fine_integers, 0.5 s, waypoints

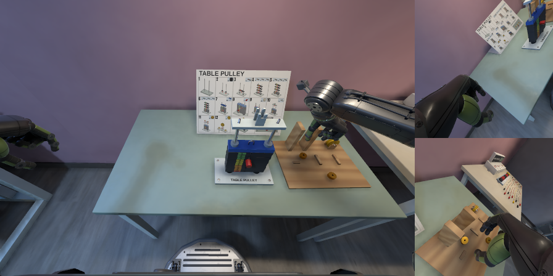R 477 -397 158, 1 0 -100, 17 -99 0, 42, tips 15 18 124, 24 75 125, 6 76 125, -10 40 66, -22 39 59. L 311 396 277, 0 -1 -100, -90 43 -1, 23, tips 15 -20 125, 15 -74 125, 6 -43 74, -10 -40 66, -21 -39 60. Base. Head 0 49. Camera 98 1 581, 66 0 -75, 0 -100 0
47744,-39705,15783,-31299,-2647,-110,4190,1475,1837,12384,2370,7491,12509,600,7563,12491,-988,4025,6578,-2164,3945,5904,31080,39625,27663,16805,-26496,174,2317,1472,-2030,12461,1496,-7361,12529,647,-4332,7411,-971,-4017,6603,-2146,-3873,5962,0,0,0,13,8485

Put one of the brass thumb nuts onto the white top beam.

49066,-42459,9883,-31390,187,-158,4197,1482,1815,12385,2388,7425,12506,598,7568,12488,-989,4027,6556,-2147,3945,5907,31141,39605,27636,16804,-26497,172,2295,1469,-2043,12460,1481,-7411,12523,645,-4341,7430,-977,-4018,6542,-2127,-3867,5963,4,-2,0,15,8481
